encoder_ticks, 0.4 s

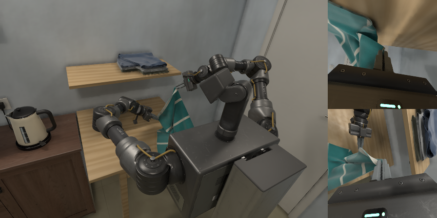R joints 125 38 -97 119 -60 -10 -104, 581 -135 1151, 67 37 -64, 69 0 72, 3. L joints 88 16 -102 67 -30 35 60, 636 -31 902, -5 -81 -58, 99 -11 7, 3. Torso joints 661. Base. Camera -255 422 1623, 73 -41 -54, -45 -89 7
3475,2478,943,3405,1364,1934,870,3,3044,2233,888,2811,1707,2447,2730,3,661,0,0,2048

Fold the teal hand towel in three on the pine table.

3510,2472,958,3392,1337,1997,888,0,3131,2334,883,2990,1672,2348,2770,1,658,0,0,2048
